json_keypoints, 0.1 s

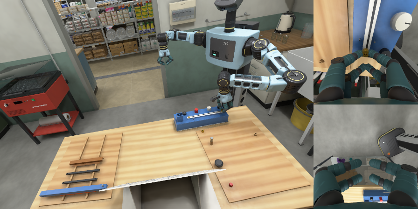R 362 -340 235, 0 0 -100, -87 50 0, 13, tips 19 -15 109, 19 14 109, -19 15 109, -19 -15 109. L 350 234 92, -15 6 -99, -35 -94 0, 8, tips 20 12 130, 19 -13 131, -19 -4 130, -19 5 130. Base. Camera 1083 678 770, -39 -70 -60, -81 57 -14
{"right": {"points": [362.0, -340.4, 354.6, 376.3, -348.5, 234.6, 348.0, -332.1, 234.6], "thumb": [18.6, -14.7, 108.9], "index": [18.6, 14.1, 108.8], "middle": [-18.6, 14.8, 108.8], "ring": [-18.6, -14.8, 108.7]}, "left": {"points": [368.8, 227.2, 210.1, 345.6, 220.8, 91.7, 355.4, 247.2, 91.7], "thumb": [19.6, 11.7, 130.3], "index": [18.6, -12.7, 130.8], "middle": [-18.6, -4.4, 130.2], "ring": [-18.6, 5.1, 130.2]}, "base": [0.0, 0.0, 0.000]}

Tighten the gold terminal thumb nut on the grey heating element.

{"right": {"points": [362.2, -340.1, 354.6, 376.4, -348.2, 234.6, 348.3, -332.0, 234.5], "thumb": [18.6, -14.1, 108.8], "index": [18.6, 14.2, 108.8], "middle": [-18.6, 14.0, 108.4], "ring": [-18.6, -14.4, 108.3]}, "left": {"points": [369.5, 227.2, 210.8, 347.5, 227.8, 92.4, 357.0, 245.4, 92.4], "thumb": [18.4, -11.3, 118.3], "index": [18.6, 20.9, 109.3], "middle": [-18.6, 26.2, 107.2], "ring": [-18.6, -25.4, 107.4]}, "base": [-0.1, 0.0, 0.000]}
